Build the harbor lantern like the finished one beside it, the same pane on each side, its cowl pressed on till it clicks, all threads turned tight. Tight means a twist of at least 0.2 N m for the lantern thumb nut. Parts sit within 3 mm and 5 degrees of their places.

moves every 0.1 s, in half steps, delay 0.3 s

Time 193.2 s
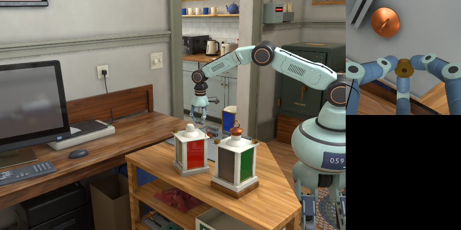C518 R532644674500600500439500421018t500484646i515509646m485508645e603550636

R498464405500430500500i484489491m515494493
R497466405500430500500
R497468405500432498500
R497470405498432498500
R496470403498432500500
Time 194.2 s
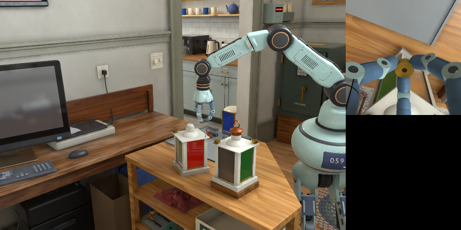C518 R530625622500600500559500420018t500484646i516509646m486509646e610531607

R497482405500454500500
R497488421498464500500
R498494441498474500500
R500506465500486500500
R499514484500494500500
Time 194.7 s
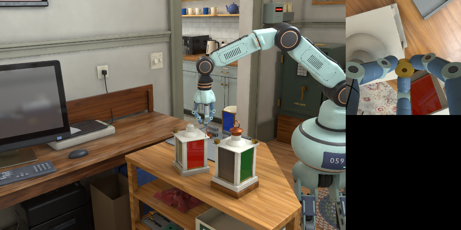C518 R529618592500600500594500465018t500484646i516509646m486509646e612530592

R499512494
hold
hold
hold
R500508502
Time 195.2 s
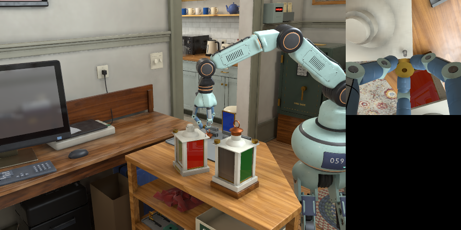C518 R529620585500600500597500474018t500484646i516509646m486509646e612531590

R502518502
R502522500
R502520500
R502518500
R500516500
